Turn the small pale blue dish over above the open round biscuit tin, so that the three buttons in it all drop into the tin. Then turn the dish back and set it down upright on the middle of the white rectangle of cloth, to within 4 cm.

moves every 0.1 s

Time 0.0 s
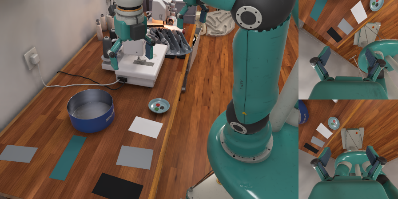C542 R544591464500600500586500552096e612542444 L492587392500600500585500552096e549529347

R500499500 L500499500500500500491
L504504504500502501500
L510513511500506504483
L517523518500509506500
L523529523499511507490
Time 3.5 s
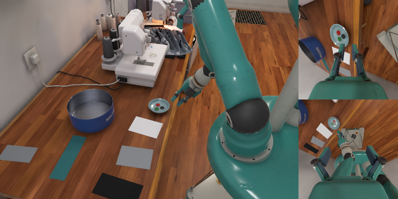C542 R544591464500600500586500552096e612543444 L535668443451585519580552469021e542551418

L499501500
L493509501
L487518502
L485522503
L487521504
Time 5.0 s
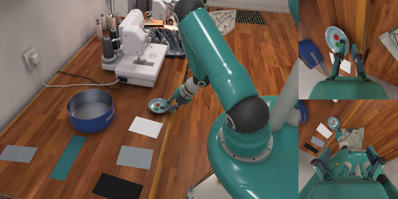C542 R544591464500600500586500552096e612543444 L527681445451585519580552469017e534563424

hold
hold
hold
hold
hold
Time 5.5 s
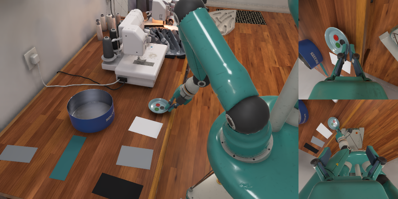C542 R544591464500600500586500552096e612543444 L527681445451585519580552469006e534563424

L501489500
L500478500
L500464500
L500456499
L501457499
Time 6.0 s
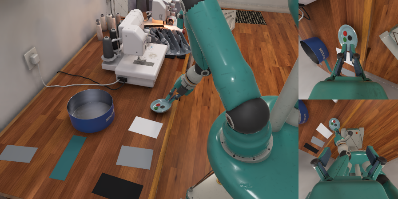C542 R544591464500600500586500552096e612543444 L527665445451585519580552469007e537551415

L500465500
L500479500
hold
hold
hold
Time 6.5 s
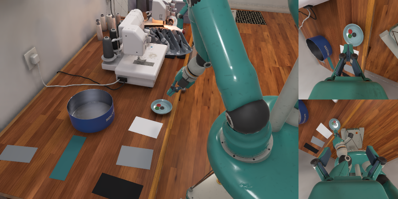C542 R544591464500600500586500552096e612543444 L527658445452585519580552469000e539544407

L500499500
L505505497500501500521
L512518493500502500500
L517527490500502500500
L519530489500502500500
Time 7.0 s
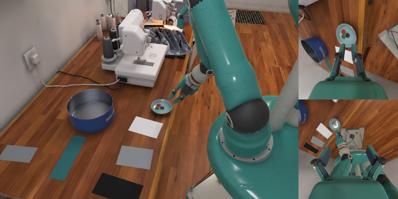C542 R544591464500600500586500552096e612543444 L532667443452585520579552467021e540548414

L511531493500502500500
L496532501
L487527505
L489517504
L495507502
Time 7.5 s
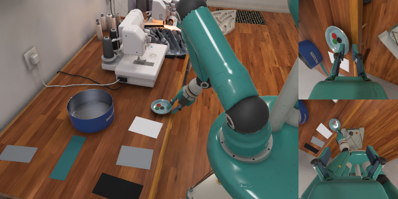C542 R543591464500600500586500552096e612542444 L530680443452585520579552466021e535562424

L499502500
hold
hold
L500499500
L500499500500500500479
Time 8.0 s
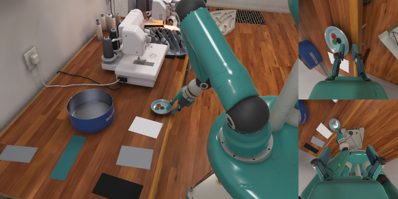C542 R544591464500600500586500552096e612543444 L530681443452585521578552466021e535563425

hold
hold
hold
hold
hold
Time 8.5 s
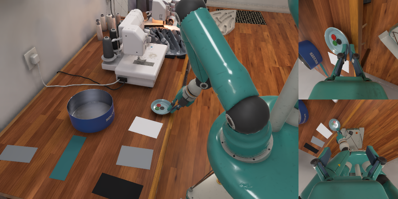C542 R544591464500600500586500552096e612543444 L530681443452585520578552466006e535563425

hold
hold
L501489499
L501478500
L500464500
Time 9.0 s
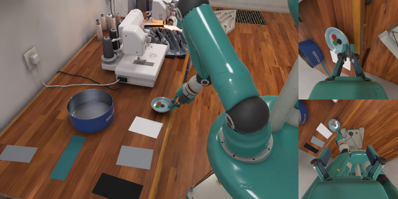C542 R544591464500600500586500552096e612543444 L530675443453586520579552466006e536559422

L500456499
L500457499
L500464500
L500479501
L500492500
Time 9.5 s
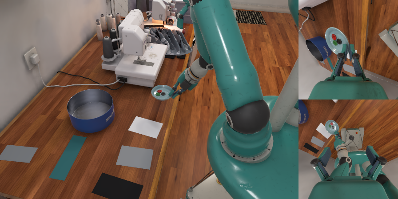C542 R544591464500600500586500552096e612543444 L530658443453586520579552466005e540543407

hold
hold
L486496500500498501500
L471493501500495501500
L457491501500492500500
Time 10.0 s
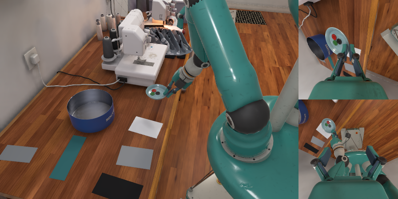C542 R544591464500600500586500552096e612542444 L522657443451585518580552470005e537543404

L449491501501490500500
L445492501501489501500
L445493501500489501500
L445494502500489499500
L447495503501488497500
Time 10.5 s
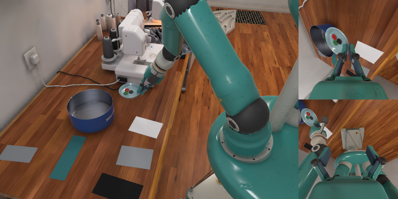C542 R544591464500600500586500552096e612542444 L493654444450586508585550487005e525546396

L453495504503488494500
L461494505504488492500
L469493505504489491500
L476493504504490490500
L480493504505491490500
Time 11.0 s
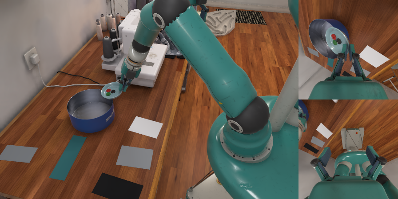C542 R544591464500600500586500552096e612542444 L474652446464593505593535509005e518550393

L483493504506491489500
L485493504506491489500
L486492504507492488500
L487492504508492487500
L488492503508491486500
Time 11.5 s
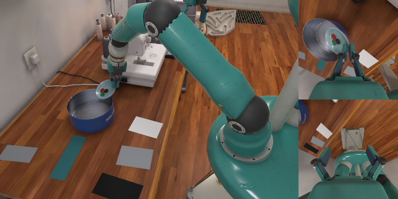C542 R544591464500600500586500552096e612542444 L466649449485598514596511527005e513554391

L489492502509491486500
L490492502510491486500
L490492501510491486500
L489493499510491486500
L488494498510492486500
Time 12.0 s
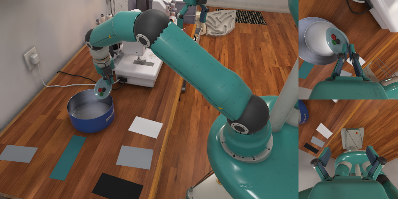C542 R544591464500600500586500552096e612542444 L461645449507595530589480541005e506560388

L488494498510492486500
L489494497511491486500
L488494496511491487500
L488494494512492487500
L488495493512492487500
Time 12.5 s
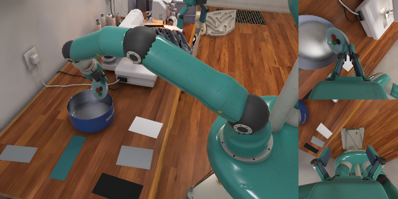C542 R544591464500600500586500552096e612542444 L454643447523583551574451546005e499569384

L488496493512492487500
L489496492512492487500
L489496491513493487500
L489497490513493488500
L489498490514492488500
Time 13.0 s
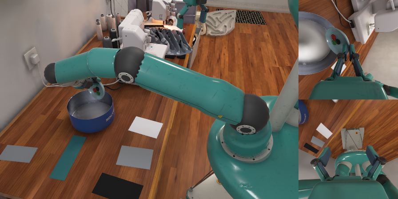C542 R544591464500600500586500552096e612543444 L448642443532562572553426541005e493580378

L490497489514492488500
L490497488514493489500
L490496487514493489500
L491496486515493489500
L492495485516493490500
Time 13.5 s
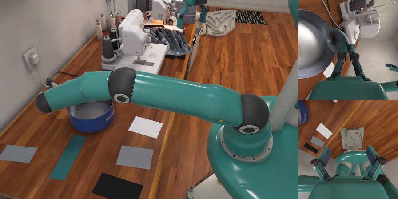C542 R544591464500600500586500552096e612543444 L443641436531533589531408524005e489590370

L493494485516494490500
L493494484516494491500
L494495484516494491500
L495495484516494491500
L496495485517494492500
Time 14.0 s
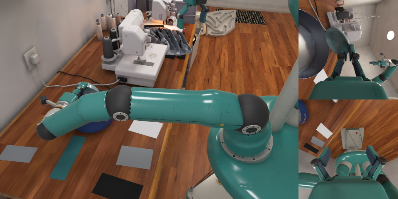C542 R544591464500600500586500552096e612543444 L439638427523501597514401498005e487600364

L497497485517494492500
L499498486517494493500
L500500487517495494500
L500501490515496495500
L500501493511497496500
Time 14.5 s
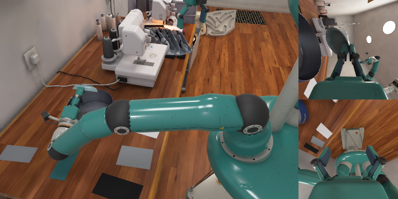C542 R544591464500600500586500552096e612543444 L438639421512471595505405470005e487609360

hold
L501499499
hold
hold
L501497501496501500500
L501495503491501499500
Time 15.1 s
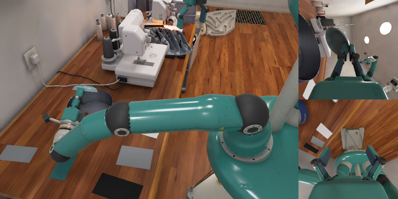C542 R543591464500600500586500552096e612543444 L439639421512470595504405470005e487610360

L501493504486502499500
L502492504483502499500
L502492505481502498500
L503493505481502497500
L504493505481502497500
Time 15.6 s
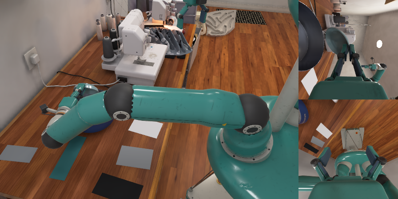C542 R544591464500600500586500552096e612543444 L439636424514500599500400500005e488593359

L505494506481501497500
L505495506481501497500
L506496505481501496500
L507496506481500496500
L507497506482499496500
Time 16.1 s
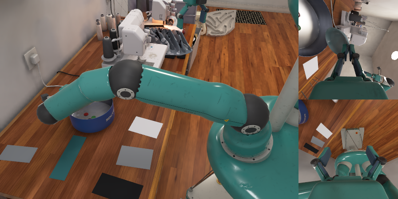C542 R544591464500600500586500552096e612543444 L442634427517533593493406534005e493577362

L509498506482499496500
L509499505482499495500
L510500505482498495500
L510501505482497495500
L511502504481497495500
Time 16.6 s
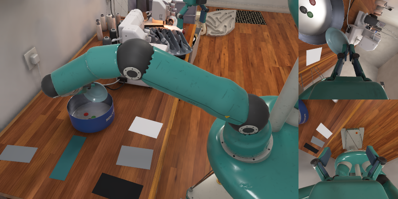C542 R544591464500600500586500552096e612543444 L447635430518560578483424563005e498567366

L512502504481497495500
L513503504482497495500
L514505504483496495500
L514506503482496495500
L515507502482495495500
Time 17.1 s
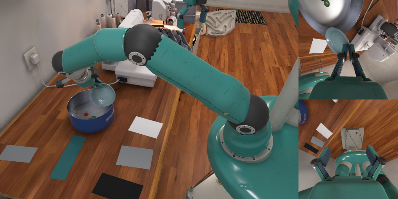C542 R544591464500600500586500552096e612543444 L454638432521581555472451582005e501562373

L516508502482495495500
L516509502483494495500
L516509501483494495500
L517510500483494495500
L518511500482494496500
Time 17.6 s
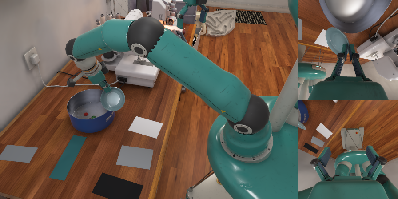C542 R544591464500600500586500552096e612543444 L462644433525592530459482590005e503561380

L518512499482493496500
L518513499483493496500
L518513498483493496500
L519514497483492496500
L519514497483492497500
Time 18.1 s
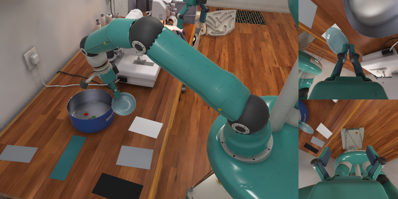C542 R544591464500600500586500552096e612543444 L472651433530595503447514584005e503565389

L518515497483492497500
L518515497483492497500
L519517496483492497500
L520519495483492497500
L523523494483492498500
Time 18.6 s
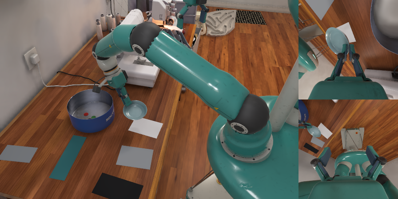C542 R544591464500600500586500552096e612543444 L482661431537590478438541566005e503573398

L526527493484493498500
L522527494489495499500
L514523496
L507513498
hold
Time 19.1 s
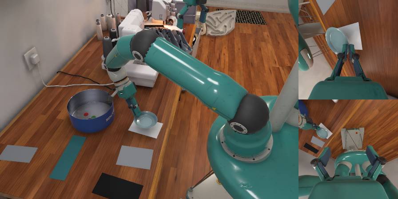C542 R544591464500600500586500552096e612543444 L491674429540585467434552554005e502580403

hold
hold
L500506500
L500513500
L500513499
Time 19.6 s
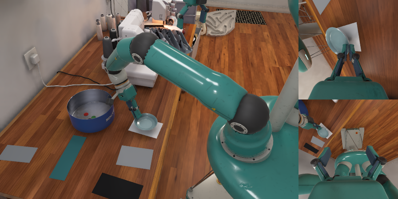C542 R544591464500600500586500552096e612543444 L491678429540585467434552554005e502582404

L500509499
L500504499
L501502500
hold
hold
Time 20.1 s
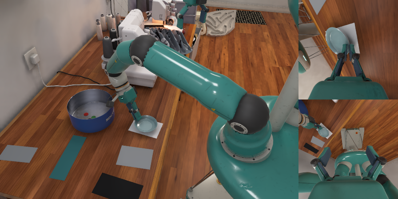C542 R544591464500600500586500552096e612543444 L491680429540585467434552554005e501585404

hold
L500499499500500500512
hold
hold
hold
L500497500
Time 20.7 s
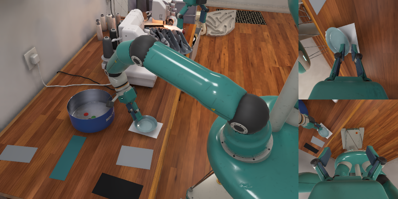C542 R544591464500600500586500552096e612543444 L491680429540585467434552554018e501585404

L498493502
L496488504500500500511
L492478506
L489468509500500500539
L488457510
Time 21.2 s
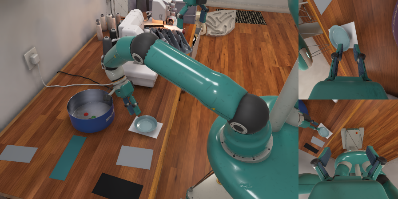C542 R544591464500600500586500552096e612543444 L487672432540585467434552554035e502582405

L490450509500500500540
L492449507500500500540
L494453505500500500537
L496466503
L498479501
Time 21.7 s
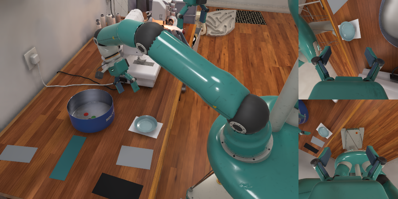C542 R544591464500600500586500552096e612543444 L483648436540586467434552554096e506575404

L500490500
hold
hold
hold
hold
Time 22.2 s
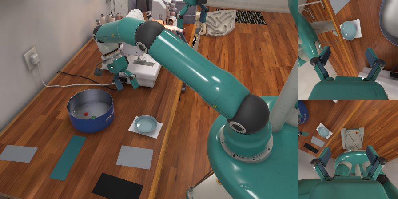C542 R544591464500600500586500552096e612543444 L483646436540585467434552554096e506574404

L500499499
hold
hold
hold
hold
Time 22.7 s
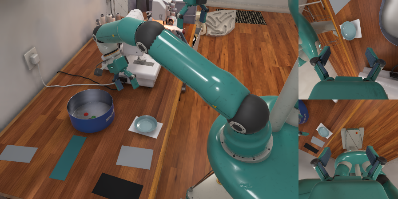C542 R544591464500600500586500552096e612543444 L483646436540585467434552554096e506574404

done
